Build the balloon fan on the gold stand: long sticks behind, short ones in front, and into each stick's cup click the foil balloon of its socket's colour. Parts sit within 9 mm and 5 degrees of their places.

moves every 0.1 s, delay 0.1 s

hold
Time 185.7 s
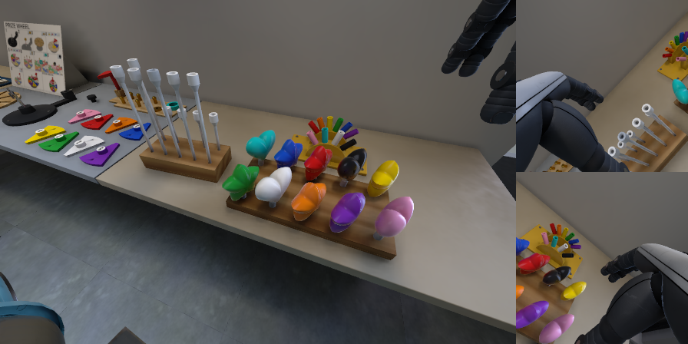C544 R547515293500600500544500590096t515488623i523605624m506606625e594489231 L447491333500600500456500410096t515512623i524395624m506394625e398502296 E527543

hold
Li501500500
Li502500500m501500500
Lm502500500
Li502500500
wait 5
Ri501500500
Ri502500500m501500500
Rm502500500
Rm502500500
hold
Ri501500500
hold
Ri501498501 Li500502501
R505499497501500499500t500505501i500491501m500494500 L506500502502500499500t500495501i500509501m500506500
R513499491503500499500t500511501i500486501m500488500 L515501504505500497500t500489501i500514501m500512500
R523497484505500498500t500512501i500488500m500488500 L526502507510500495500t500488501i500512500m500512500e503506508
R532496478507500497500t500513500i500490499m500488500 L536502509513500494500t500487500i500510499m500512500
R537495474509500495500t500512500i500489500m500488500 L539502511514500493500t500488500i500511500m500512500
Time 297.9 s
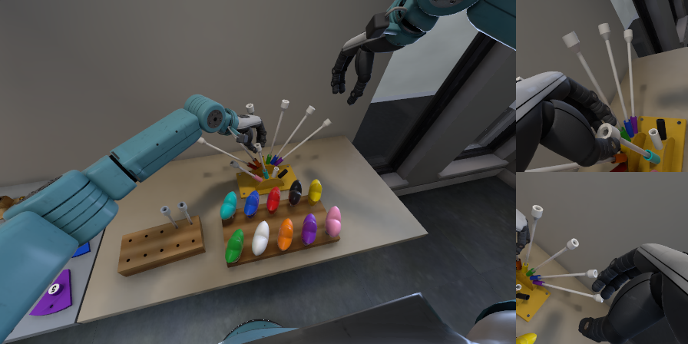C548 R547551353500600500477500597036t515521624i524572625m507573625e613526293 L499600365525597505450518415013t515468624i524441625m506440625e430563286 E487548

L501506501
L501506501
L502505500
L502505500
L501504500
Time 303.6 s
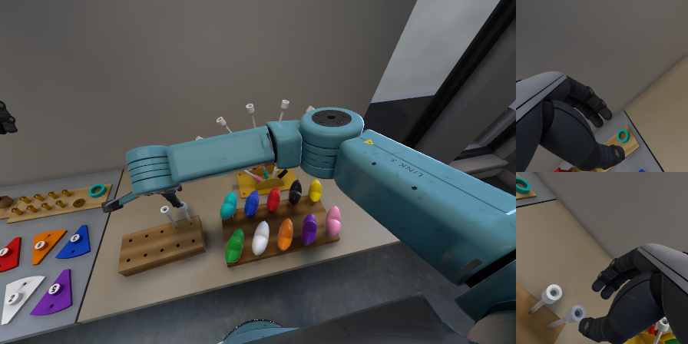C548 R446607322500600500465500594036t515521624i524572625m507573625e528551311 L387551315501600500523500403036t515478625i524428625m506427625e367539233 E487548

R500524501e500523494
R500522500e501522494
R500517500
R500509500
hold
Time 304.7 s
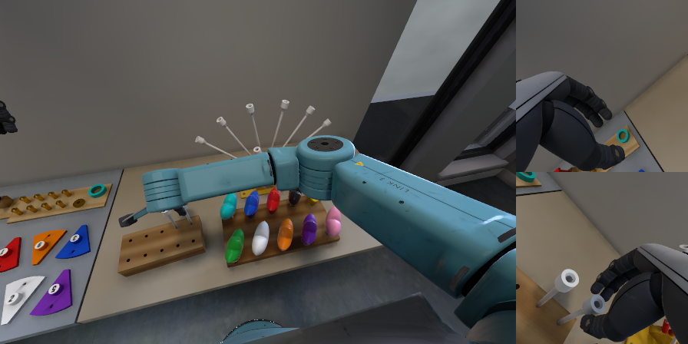C548 R446618322500600500464500593027t515526624i524568625m507568625e528563308 L387551315501600500523500403036t515478625i524428625m506427625e367539232 E487548

Rt500504500i500495500m500495500
Rt500504500i500495500m500495500
Rt500504500i500495500m500495500
Rt500502500m500495500
Rt500499500i500500499m500497500
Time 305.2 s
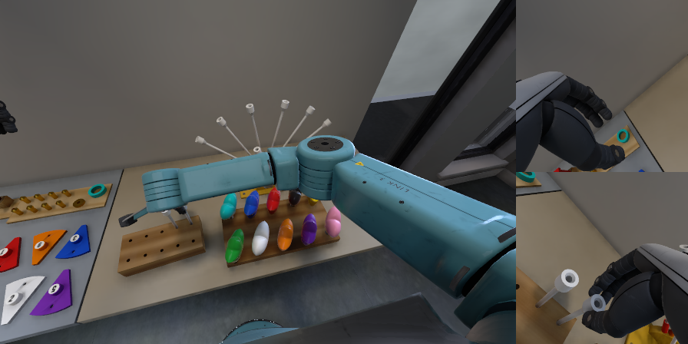C548 R446618322500600500464500593016t515530625i524561626m507561626e528563308 L387551315501600500523500403036t515478625i524428625m506427625e367539232 E487548

Rt500507498i499497499m499498499
Rt501514496i499494498m499496497
R500499500
R500490500
R500479500t501510497
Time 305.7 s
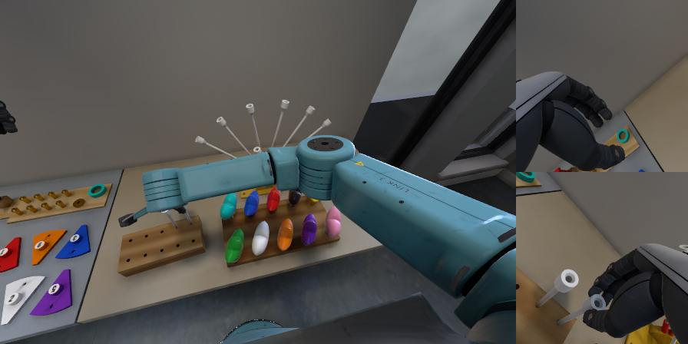C548 R446617322500600500464500593013t515532624i524561625m506560625e528563308 L387551315501600500523500403036t515478625i524428625m506427625e367539232 E487548

R500470500
R502467501
R510466506499501502500
R520468510498501504500
R532471517498501507500t501511497i499493498m500496499e540489515
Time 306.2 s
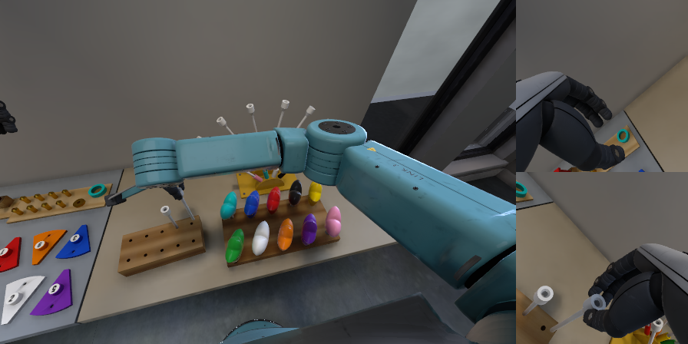C548 R449601324498600500465499594013t515532624i524561625m506560625e531556311 L387551315501600501523500403036t515478625i524428625m506427625e368539233 E487548

R540474522498502509500e553493514
R545477524497502511500t501512496i499492497m500495498e559497510 L500500500
R547481524497502511500t501514496m500494497
R548483525497502510500i498491497
R548484525497502510500
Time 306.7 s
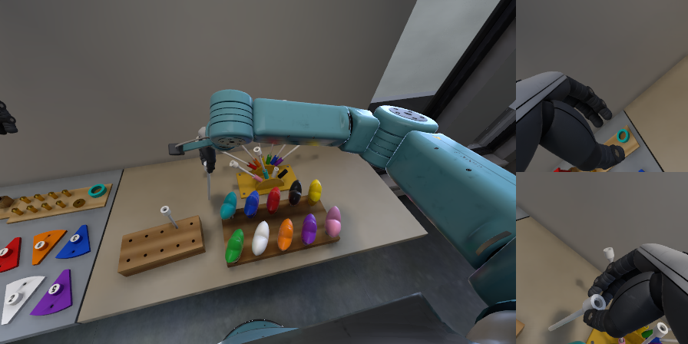C548 R471588336479598496468497595012t515532624i524560625m506559625e558554317 L387551315501600500523500403036t515478625i524428625m506427625e367539232 E487548

R549490524497501510500
R550495524498501509500e556501484
R551502524498502508500e552500480
R551506524497502507500e548501477
R550509523497502507500e543501476
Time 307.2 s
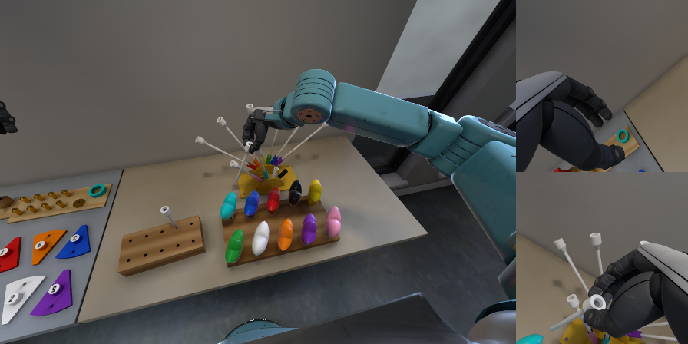C548 R497585349463593492471497596012t515532624i524560625m507559624e589555310 L387551315501600501523500403036t515478625i524428625m506427625e367539232 E487548

R550509523498502507500
R550509523498501507500
R551510523498501507500
R550511522497502507500
R550511523497502507500
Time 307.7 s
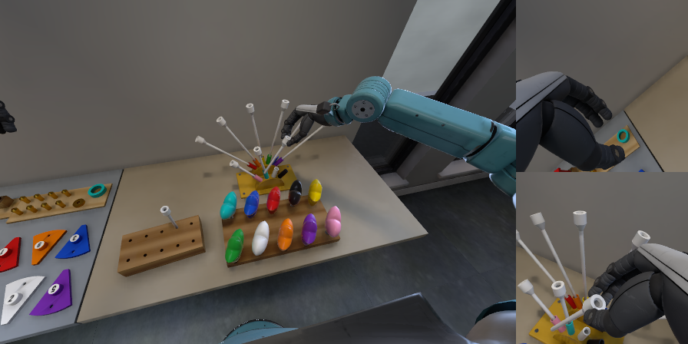C548 R524589361451586489474497597012t515532624i524560625m507559624e608555297 L387551315501600501523500403036t515478625i524428625m506427625e367539232 E487548

R549512524498502506500
R548512524498502506500
R543513523498501506500
R535515521499501506500
R520517516499501504500
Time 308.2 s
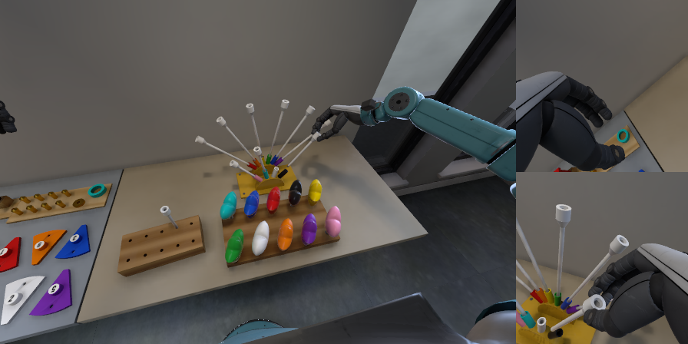C548 R548595374440579487477499597012t515532624i524560625m507559624e614556291 L387551315501600501523500403036t515478625i524428625m506427625e367539232 E487548

R507519511499500502500
R496517505
R492514500t501510497i499494498m500497499e496503502
R494508498
hold
